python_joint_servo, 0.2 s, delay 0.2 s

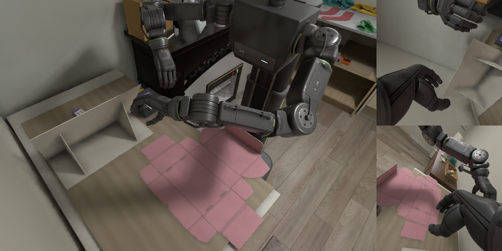R joints 83 52 -69 112 96 -72 -14, 477 -126 331, 3 -7 -100, 31 95 -5, 36, tips 13 15 104, 18 64 105, 4 64 105, -10 65 102, -23 66 92. L joints 66 20 -49 73 94 -47 -63, 660 -22 351, 49 -44 -75, 1 87 -50, 37, tips 13 -14 105, 18 -64 105, 3 -64 105, -10 -65 102, -23 -66 92. Torso joints 772. Base. Camera 905 404 824, -48 -48 -73, -71 70 2
right.servo_j([1.447, 0.904, -1.212, 1.949, 1.678, -1.254, -0.237])
right.gripper.move(0.036)
right.move_thumb(0.013, 0.015, 0.104)
right.move_index(0.018, 0.064, 0.105)
right.move_middle(0.004, 0.064, 0.105)
right.move_ring(-0.010, 0.065, 0.102)
right.move_little(-0.023, 0.066, 0.092)
left.servo_j([1.158, 0.354, -0.857, 1.277, 1.643, -0.822, -1.097])
left.gripper.move(0.037)
left.move_thumb(0.013, -0.014, 0.105)
left.move_index(0.018, -0.064, 0.105)
left.move_middle(0.003, -0.064, 0.105)
left.move_ring(-0.010, -0.065, 0.102)
left.move_little(-0.023, -0.066, 0.092)
torso.move(0.772)
base.move(0.000, 0.000, 0.000)

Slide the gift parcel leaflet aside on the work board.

right.servo_j([1.451, 0.904, -1.212, 1.960, 1.674, -1.255, -0.224])
right.move_middle(0.004, 0.063, 0.105)
left.servo_j([1.154, 0.365, -0.855, 1.296, 1.642, -0.820, -1.088])
left.move_little(-0.023, -0.067, 0.092)
base.move(0.056, -0.080, -0.002)
